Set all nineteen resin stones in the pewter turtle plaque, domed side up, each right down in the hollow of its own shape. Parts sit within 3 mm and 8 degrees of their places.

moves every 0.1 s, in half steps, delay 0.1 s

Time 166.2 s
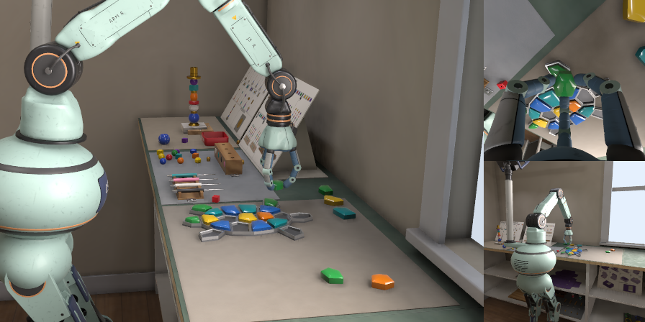C515 R524625651499600500546501411035t500476646i522513647m478513646e464498650

R548506432499582498500
R544516433499578498500
R534528445498564500500
R525534457500548500500
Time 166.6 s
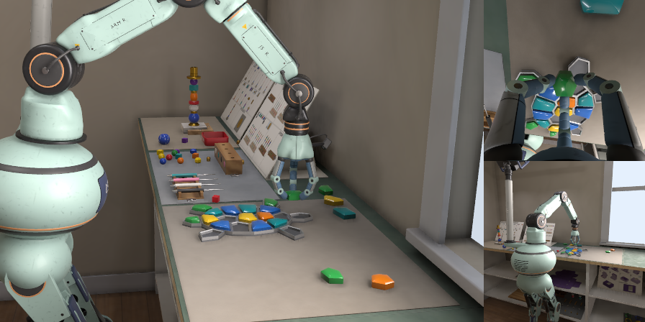C515 R533628636500600500489500401035t500476646i522513647m478513646e468505642

R514526477500526500500
R504516491498510500500
hold
R500502500500500498500
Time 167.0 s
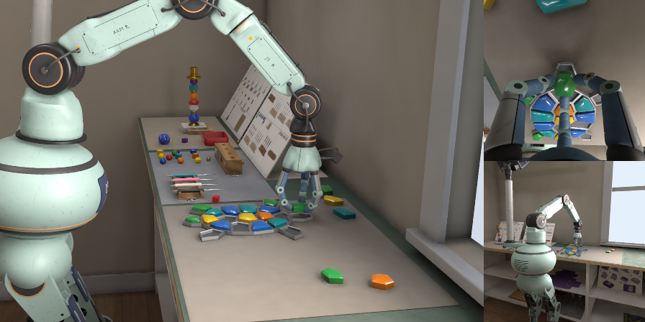C515 R536633632499600500471500404035t500476646i522513647m478513646e472512639

R500500500500500498500
R500500500
hold
hold
